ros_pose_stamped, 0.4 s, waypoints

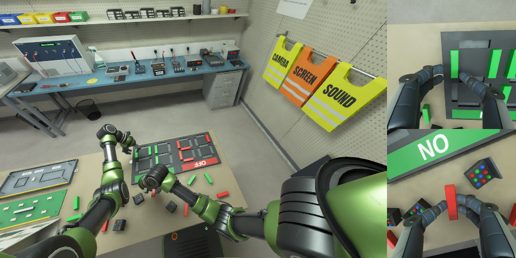R 359 168 846, 0 0 -100, -20 -98 0, 13, tips 0 -15 145, 12 15 147, -12 16 146. L 636 305 850, 5 4 -100, -5 -100 -4, 29, tips 0 24 146, 12 -23 147, -12 -23 147. Base. Camera 110 -13 1626, 63 -12 -76, -19 -98 0
right_pose: {position: {x: 0.3593, y: 0.1677, z: 0.8462}, orientation: {x: 0.995, y: -0.101, z: -0.001, w: 0.000}}
right_gripper: {position: 0.0133}
right_thumb: {thumb_x: 0.0000, thumb_y: -0.0147, thumb_z: 0.1450}
right_index: {index_x: 0.0115, index_y: 0.0154, index_z: 0.1468}
right_middle: {middle_x: -0.0115, middle_y: 0.0159, middle_z: 0.1465}
left_pose: {position: {x: 0.6363, y: 0.3046, z: 0.8497}, orientation: {x: -0.999, y: 0.025, z: -0.022, w: 0.021}}
left_gripper: {position: 0.0294}
left_thumb: {thumb_x: 0.0000, thumb_y: 0.0238, thumb_z: 0.1455}
left_index: {index_x: 0.0115, index_y: -0.0227, index_z: 0.1468}
left_middle: {middle_x: -0.0115, middle_y: -0.0228, middle_z: 0.1466}
base: {forward: 0.0000, left: 0.0000, turn_left: 0.000}

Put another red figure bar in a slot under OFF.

right_pose: {position: {x: 0.3989, y: 0.1091, z: 0.8762}, orientation: {x: 0.994, y: -0.106, z: -0.001, w: 0.001}}
right_gripper: {position: 0.0007}
right_thumb: {thumb_x: 0.0000, thumb_y: -0.0032, thumb_z: 0.1406}
right_index: {index_x: 0.0115, index_y: 0.0054, index_z: 0.1428}
right_middle: {middle_x: -0.0115, middle_y: 0.0069, middle_z: 0.1435}
left_pose: {position: {x: 0.5909, y: 0.3337, z: 0.8797}, orientation: {x: -0.954, y: 0.202, z: -0.187, w: 0.120}}
left_gripper: {position: 0.0296}
left_thumb: {thumb_x: 0.0000, thumb_y: 0.0238, thumb_z: 0.1459}
left_index: {index_x: 0.0115, index_y: -0.0230, index_z: 0.1468}
left_middle: {middle_x: -0.0115, middle_y: -0.0231, middle_z: 0.1465}
base: {forward: 0.0000, left: -0.0001, turn_left: 0.000}
